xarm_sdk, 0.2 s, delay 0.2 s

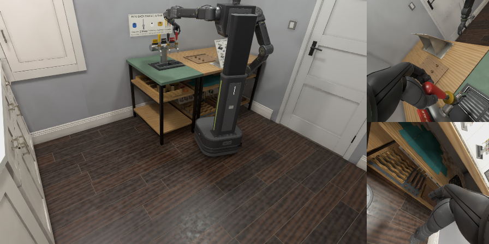R 164 -299 660, -7 -19 -98, 99 13 -10, 81, tips 13 -10 103, 18 89 104, 3 90 105, -11 90 102, -24 88 86. L 576 343 1081, 0 0 -100, -12 99 0, 21, tips 13 -21 104, 21 -55 106, 5 -55 105, -8 -34 49, -18 -33 44. Base. Camera -1683 953 1515, 80 -26 -55, -28 -96 5
right.set_servo_cartesian([164.2, -298.7, 659.9, -174.2, 10.0, 98.7])
right.set_gripper_position(850)
right.move_thumb(12.7, -10.4, 103.3)
right.move_index(17.7, 89.0, 104.2)
right.move_middle(3.4, 89.7, 105.3)
right.move_ring(-10.5, 90.0, 102.2)
right.move_little(-23.6, 87.9, 85.7)
left.set_servo_cartesian([576.4, 342.9, 1081.2, -180.0, 0.0, -172.9])
left.set_gripper_position(226)
left.move_thumb(13.0, -21.0, 104.3)
left.move_index(20.7, -54.8, 105.6)
left.move_middle(4.9, -55.3, 104.9)
left.move_ring(-8.0, -33.8, 49.2)
left.move_little(-17.8, -33.2, 44.1)
base.move(0.0, 0.0, 0.0)

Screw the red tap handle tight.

right.set_servo_cartesian([163.7, -298.6, 659.9, -174.3, 9.9, 98.7])
right.move_thumb(12.5, -10.3, 103.3)
right.move_index(17.8, 89.0, 104.3)
right.move_middle(3.3, 89.6, 105.3)
right.move_ring(-10.6, 89.9, 102.2)
right.move_little(-23.7, 87.8, 85.8)
left.set_servo_cartesian([574.8, 340.9, 1082.3, -179.9, 0.0, -176.9])
left.set_gripper_position(69)
left.move_thumb(14.3, -43.4, 96.5)
left.move_index(18.4, -42.1, 101.7)
left.move_middle(5.3, -45.4, 100.9)
left.move_ring(-8.0, -34.8, 47.2)
left.move_little(-17.8, -34.2, 43.1)
base.move(0.0, -0.1, 0.0)
